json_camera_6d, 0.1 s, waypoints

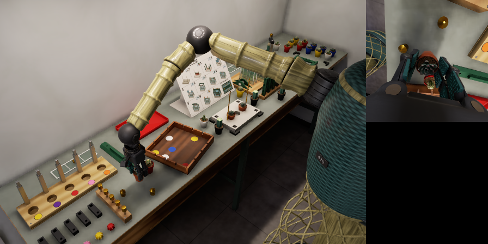R -197 219 1401, 7 74 67, -71 -43 55, 48. Base. Camera 1134, 0 -79 -62
{"arm": {"position": [-0.197, 0.219, 1.401], "rotation": [-0.696, 0.513, -0.502, -0.715, -0.431, 0.551], "gripper": 0.048}, "base": [0.000, 0.000, 0.000]}

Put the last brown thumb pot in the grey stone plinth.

{"arm": {"position": [-0.187, 0.185, 1.365], "rotation": [-0.690, 0.511, -0.512, -0.721, -0.423, 0.549], "gripper": 0.045}, "base": [-0.001, 0.000, -0.001]}
